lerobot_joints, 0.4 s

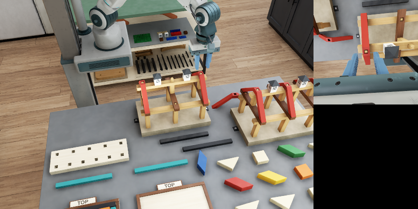R joints 39 37 -19 76 12 69 31, 435 -462 1130, 1 -1 -100, -100 0 -1, 34. Torso joints 611. Base. Camera 118 -1283 1816, 10 68 -73, 98 -18 -4
{"j1.pos": 39.2, "j2.pos": 37.0, "j3.pos": -19.2, "j4.pos": 75.8, "j5.pos": 12.2, "j6.pos": 68.5, "j7.pos": 30.7, "grip.pos": 31, "t1.pos": 610.6, "forward.pos": 0.0, "left.pos": 0.0, "turn_left.pos": 0.0}

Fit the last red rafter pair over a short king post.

{"j1.pos": 38.0, "j2.pos": 38.8, "j3.pos": -16.2, "j4.pos": 69.8, "j5.pos": 8.3, "j6.pos": 70.4, "j7.pos": 19.9, "grip.pos": 31, "t1.pos": 610.5, "forward.pos": 0.0, "left.pos": 0.0, "turn_left.pos": 0.0}
